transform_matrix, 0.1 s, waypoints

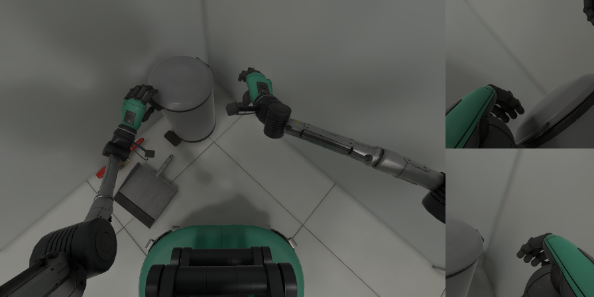R 646 -68 444, 38 29 -88, 93 -9 37, 66, tips 15 6 125, 21 87 125, 4 87 125, -12 88 122, -27 89 109. L 664 239 375, 81 -27 -51, -45 25 -86, 46, tips 15 -16 124, 21 -77 125, 4 -77 125, -12 -77 122, -27 -80 109. Camera 287 -1 959, 31 -1 -95, -1 -100 1
right matrix: -0.026 0.926 0.375 0.646 0.954 -0.088 0.285 -0.068 0.297 0.366 -0.882 0.444; gripper: 0.066; thumb: 0.015 0.006 0.125; index: 0.021 0.087 0.125; middle: 0.004 0.087 0.125; ring: -0.012 0.088 0.122; little: -0.027 0.089 0.109
left matrix: -0.361 -0.454 0.815 0.664 -0.929 0.248 -0.273 0.239 -0.079 -0.856 -0.511 0.375; gripper: 0.046; thumb: 0.015 -0.016 0.124; index: 0.021 -0.077 0.125; middle: 0.004 -0.077 0.125; ring: -0.012 -0.077 0.122; little: -0.027 -0.080 0.109

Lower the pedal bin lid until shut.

right matrix: -0.036 0.928 0.371 0.646 0.954 -0.079 0.289 -0.069 0.298 0.365 -0.882 0.444; gripper: 0.065; index: 0.021 0.088 0.126; middle: 0.004 0.088 0.125; little: -0.027 0.090 0.109
left matrix: -0.354 -0.450 0.820 0.664 -0.932 0.239 -0.271 0.240 -0.074 -0.860 -0.504 0.370; gripper: 0.044; thumb: 0.015 -0.017 0.124; index: 0.021 -0.077 0.126; little: -0.027 -0.081 0.109
